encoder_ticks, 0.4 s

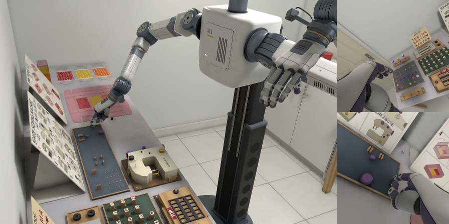R joints 28 69 -74 97 11 -38 88, 456 -427 18, 0 0 -100, 96 -29 0, 0, tips 33 78 94, 28 109 121, 5 40 64, -10 38 59, -22 37 54. L joints -49 74 100 122 96 -102 17, 320 473 535, 0 0 -100, -100 0 0, 96, tips 15 12 123, 21 -106 124, 4 -106 125, -13 -107 122, -28 -104 102. Torso joints 836. Base. Camera 939 921 859, -48 -74 -48, -85 53 4
2367,2839,1212,3151,2173,1616,3051,0,33,78,94,28,109,121,5,40,64,-10,38,59,-22,37,54,1487,2893,3183,3433,3142,889,2237,96,15,12,123,21,-106,124,4,-106,125,-13,-107,122,-28,-104,102,836,0,0,2048

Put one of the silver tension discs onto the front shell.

2385,2816,1212,3133,2195,1608,3026,0,33,78,94,29,109,122,5,39,65,-10,37,59,-21,38,55,1487,2893,3183,3433,3142,889,2237,96,15,12,123,21,-106,124,4,-106,125,-13,-107,122,-28,-104,102,836,0,0,2048
